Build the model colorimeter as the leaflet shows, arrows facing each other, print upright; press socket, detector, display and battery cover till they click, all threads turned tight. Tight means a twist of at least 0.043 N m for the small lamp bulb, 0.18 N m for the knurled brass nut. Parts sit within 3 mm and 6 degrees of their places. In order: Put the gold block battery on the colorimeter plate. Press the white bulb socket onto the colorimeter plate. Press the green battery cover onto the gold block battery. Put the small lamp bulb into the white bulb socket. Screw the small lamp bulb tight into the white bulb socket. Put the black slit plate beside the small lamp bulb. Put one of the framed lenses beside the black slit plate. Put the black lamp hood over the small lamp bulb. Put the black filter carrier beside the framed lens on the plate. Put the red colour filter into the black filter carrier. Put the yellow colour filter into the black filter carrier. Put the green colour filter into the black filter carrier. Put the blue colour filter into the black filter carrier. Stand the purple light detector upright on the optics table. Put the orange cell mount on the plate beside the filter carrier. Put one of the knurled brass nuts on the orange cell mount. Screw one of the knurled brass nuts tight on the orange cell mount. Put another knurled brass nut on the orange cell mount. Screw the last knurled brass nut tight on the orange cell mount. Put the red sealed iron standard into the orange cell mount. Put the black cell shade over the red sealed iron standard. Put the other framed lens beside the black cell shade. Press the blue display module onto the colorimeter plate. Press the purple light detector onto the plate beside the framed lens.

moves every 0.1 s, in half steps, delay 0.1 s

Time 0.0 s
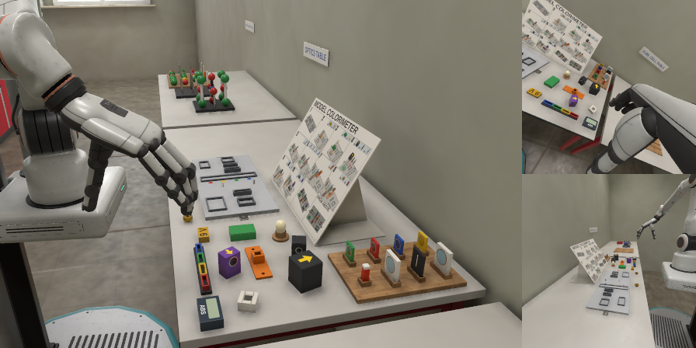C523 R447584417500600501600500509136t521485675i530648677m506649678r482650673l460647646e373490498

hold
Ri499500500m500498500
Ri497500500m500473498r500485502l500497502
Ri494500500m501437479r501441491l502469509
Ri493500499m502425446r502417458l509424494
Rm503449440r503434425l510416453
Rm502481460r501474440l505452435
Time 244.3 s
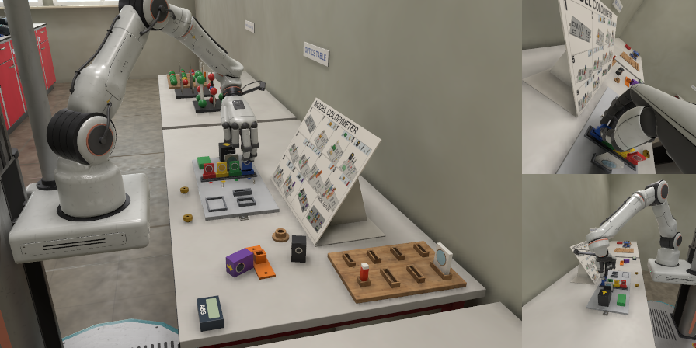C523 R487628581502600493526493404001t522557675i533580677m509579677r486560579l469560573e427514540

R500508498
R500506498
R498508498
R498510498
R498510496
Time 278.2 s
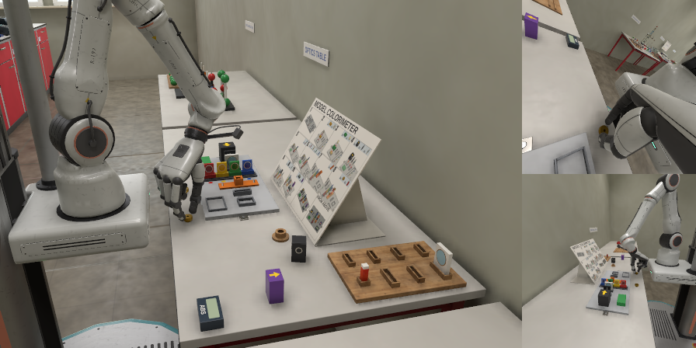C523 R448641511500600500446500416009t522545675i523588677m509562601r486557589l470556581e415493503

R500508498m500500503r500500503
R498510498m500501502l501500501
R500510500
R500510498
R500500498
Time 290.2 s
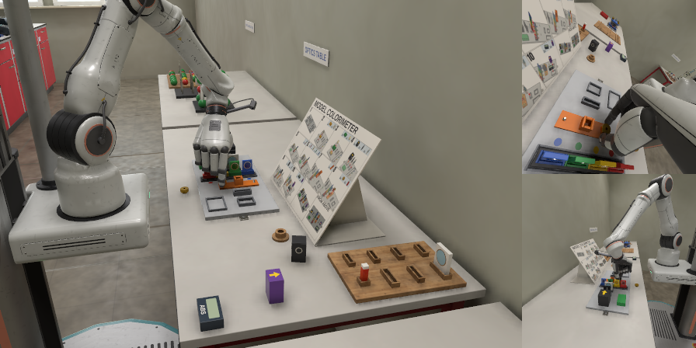C523 R469637559500600500495500400010t520544677i522588678m509563599r486559588l469558580e423504529

Rt495498500i506503500
Rt488502500i512498500
Rt484507500i515493500
Rt487509500i512492500
Rt495509500i504492499
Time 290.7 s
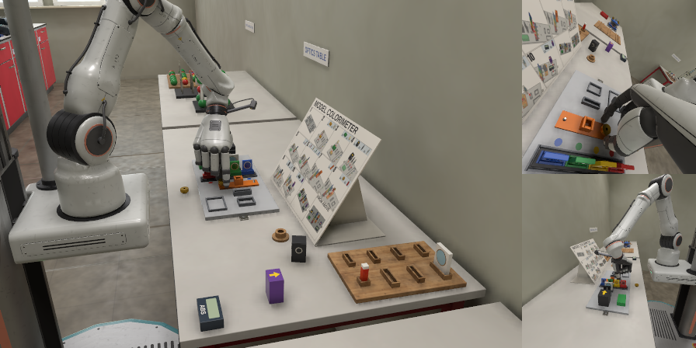C523 R469637559500600500495500400008t505546676i538587678m509563599r486559588l469558580e423504529

Rt504509499i498492498
Rt508509499i495491498
Rt508506500i496494499
Rt507505500
Rt508505499i497496498
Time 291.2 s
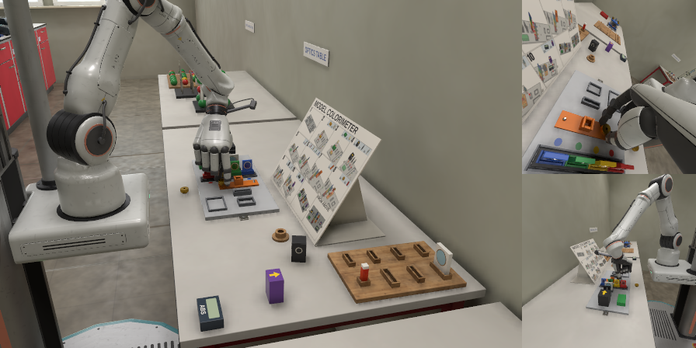C523 R469637559500600500495500400000t505553677i537580677m509563599r486559588l469558580e423504529

Rt508504499i496496498
Rt509504499i495497498
Rt509504499i495497498
Rt510505499i496496498
Rt510506498i496495498
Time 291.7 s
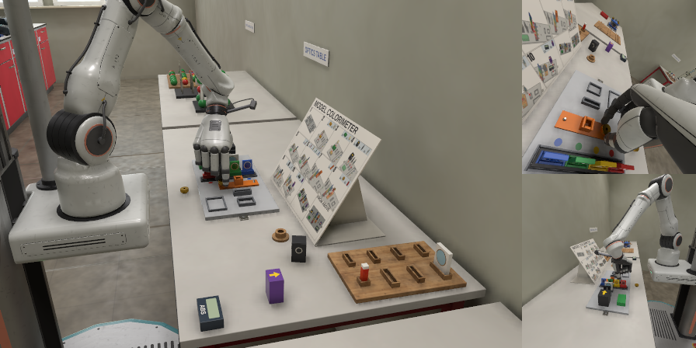C523 R469637559500600500495500400003t508549676i532583677m509563599r486559588l469558580e423504529

hold
Rt503500500i499502500
Rt501498500i501504500
Rt500497500i502505500
Rt498498500i503502500
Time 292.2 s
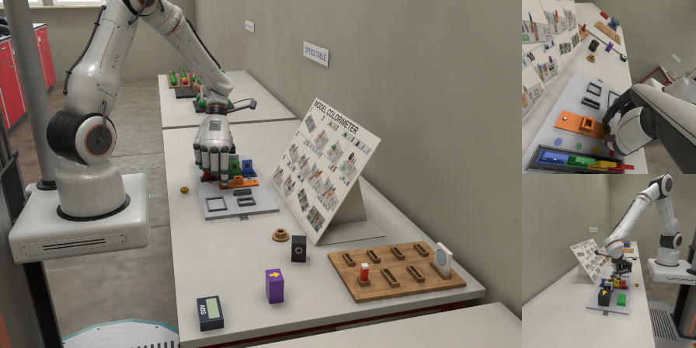C523 R469637559500600500495500400010t512545676i531589678m509563599r486559588l469558580e423504529

Rt494501500i505499500
Rt491505500i507495500
Rt492507500i507494500
Rt497507500i504494500
Rt503507500i499493499
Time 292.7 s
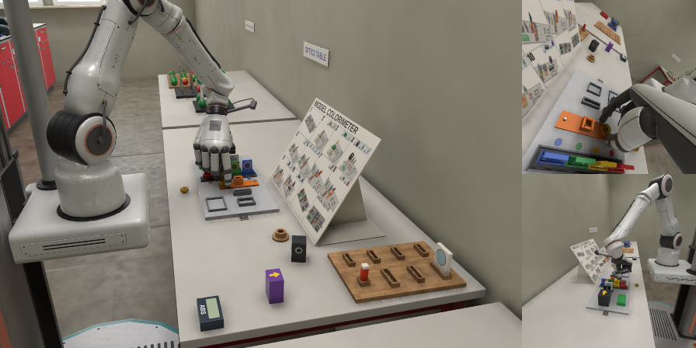C523 R469637559500600500495500400002t502551677i540583678m509563599r486559588l469558580e423504529

Rt507508499i495492498
Rt508508499i495492498
Rt507505500i496495499
Ri497496499
Rt507505499
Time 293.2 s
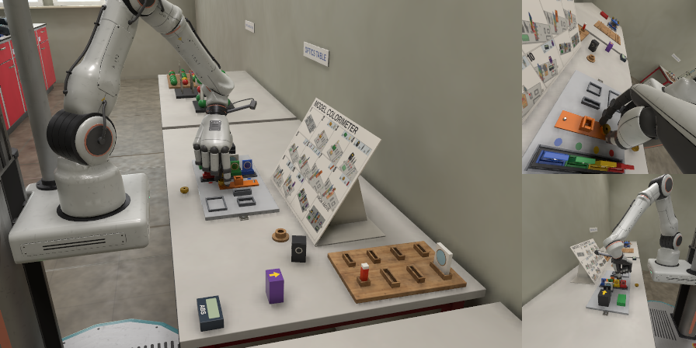C523 R469637559500600500495500400000t505553677i536580678m509563599r486559588l469558580e423504529

hold
hold
Rt508505500i498496498
hold
Rt507505499i497496498
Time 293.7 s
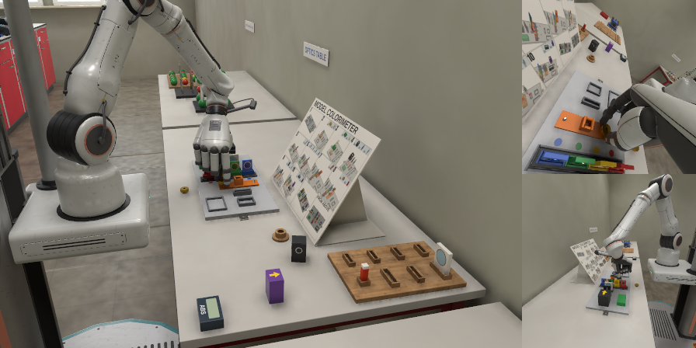C523 R469637559500600500495500400000t506552677i536581678m509563599r486559588l469558580e423504529

Rt507506499
Rt504506499i499496498
Rt499501499i502500499
Rt497498500i504503500
Rt499496500i502505500
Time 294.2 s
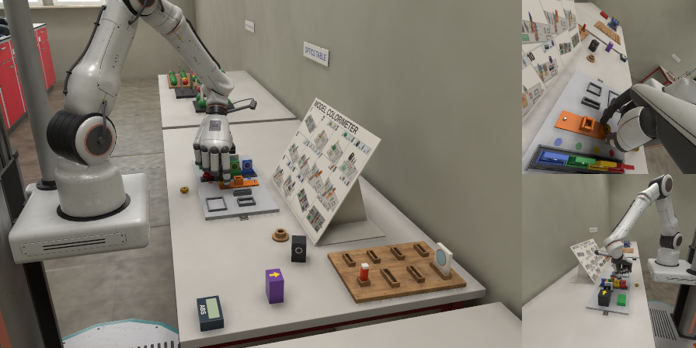C523 R469638559500600500495500400002t505550676i537583677m509563599r486559588l469558580e423504529

Rt504494500i496507500
Rt511493500i490507500
Rt514494500i487505500
Rt499501500i501499500
Rt501500501i498500501m500499503r500499502l500499501
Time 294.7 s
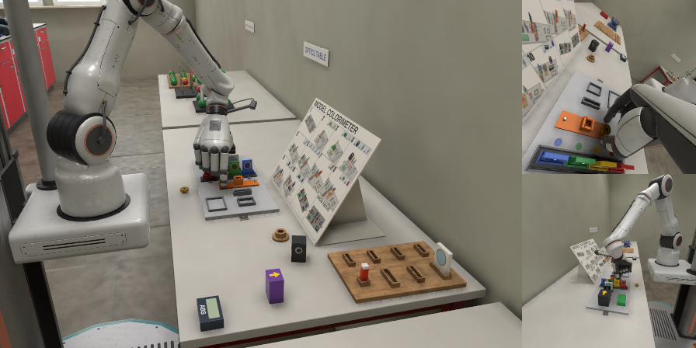C523 R469637559500600500495500400014t517542676i526592677m509563599r486559588l469558580e423504529

Rt506498500i494501501m500498506r500498505l501498504
Rr500498505l501498504
R500500498t505499500i496500500m500500503r500500503l501499503
R498502496t501500500r500500501
R498504496
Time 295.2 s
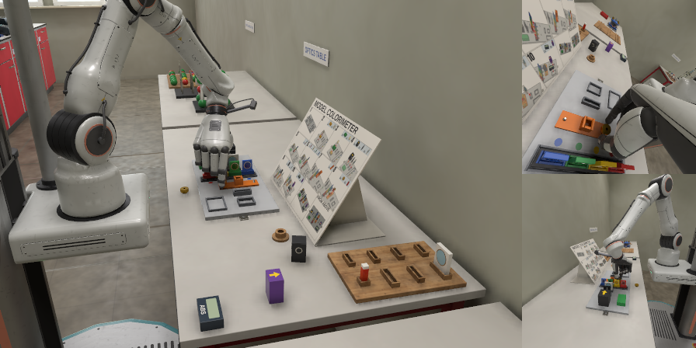C523 R469638559500600500495500400015t521541677i522592678m509562605r486557593l470555584e423504529

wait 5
R498498498
hold
hold
hold
Rt500505500i500494500
hold
Rt500505500i501494500
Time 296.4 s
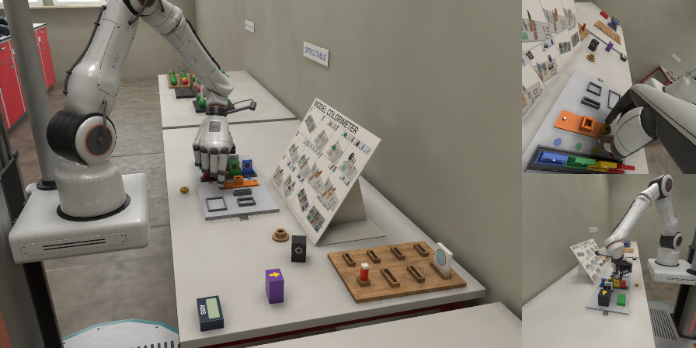C523 R468638559500600500495500400013t521542677i522591678m509562605r486557594l470555584e423505529

Rt500499500
Rt500504499i500495499m500500499r500500499
Rt501509497i501492497m500499495r500500496l501501497
Rl501501496
Rt500510498i501492498m500500495r500500496
Rt500509498m500500495r500500496l501501496
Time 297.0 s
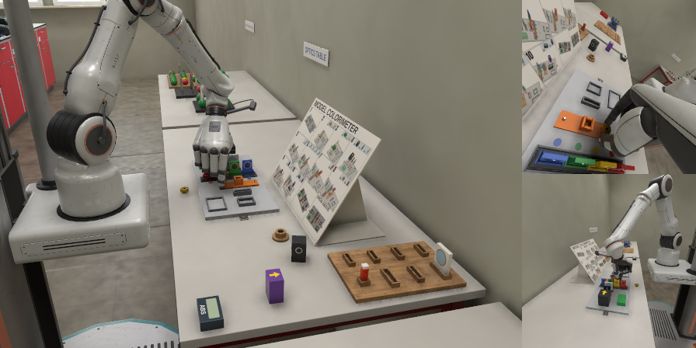C523 R468638559500600500495500400008t522544676i522586678m509561601r486557590l470556581e423505529

Rr500500496
Rt501509498m500500496r500501496l500501497
Rm500500496r500501496l500501497
hold
Rm500500496r499501496l500501497
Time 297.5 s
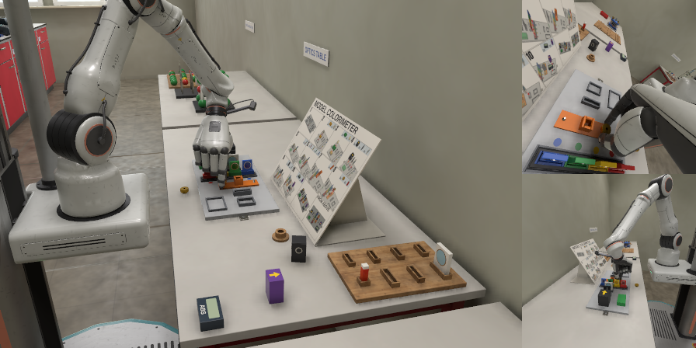C523 R468638559500600500495500400008t521544677i522586679m509562595r486558584l470558576e423505529

hold
Rm500501497r499502498l500501498
hold
Rm500502498r500502499
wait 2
Rt501504499i501496499m500499502r500499501l500500501
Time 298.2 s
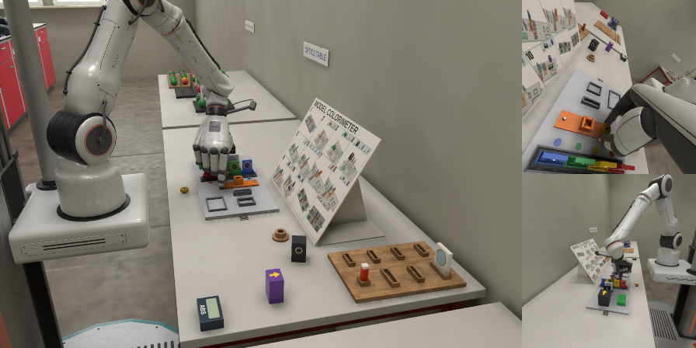C523 R468638559500600500495500400009t521544677i522586679m509564589r486561580l469559573e423505529

Rt500496500i500504500m500499504r500499503l500499502
Rt498495500i501505500m500499504r500499504l501499503
Rt493498500i507503500m500500504l501499503
Rt486503500i513498500r500499503
Rt484508500i515493500m500500503l500500502
Rt489509500i510491500r500500502
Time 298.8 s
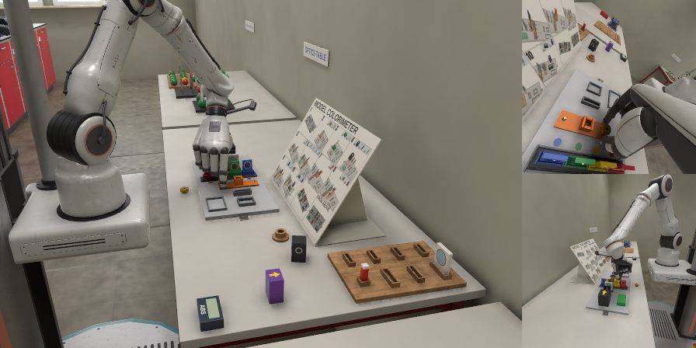C523 R468638559500600500495500400014t513541677i530589679m510563595r486559585l469558577e423505529

Rt497508499i503492499m500500502r500500502l501500502
Rt504509499i496491498
Rt507509499i494491498m500500501
Rt508505500i496494499r500500501
Rt508505500i496494498m500500501l500500501
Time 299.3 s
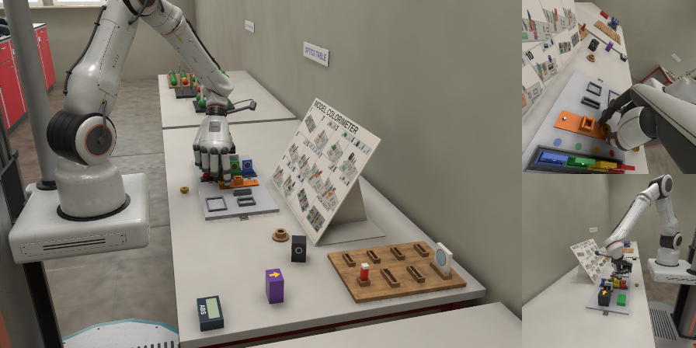C523 R468638559500600500495500400000t504552676i537579678m509563598r486559587l470558579e423505529

Rt509504500i496495498
Rt510504499i494496497
Rt512504498i494495497
Rt512505498i493495497m500500501
R500498498t511506498i493493498
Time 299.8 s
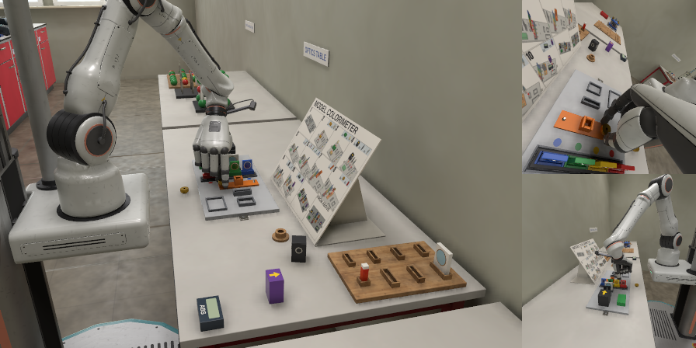C523 R468638559500600500495500400005t512547677i531584679m509563599r486559588l469558580e423505529

Rt510507498i494493498r500500501
Rt509508498
Rt504499500i498501500
Rt502497500i499504500
Rt501496500i500505500
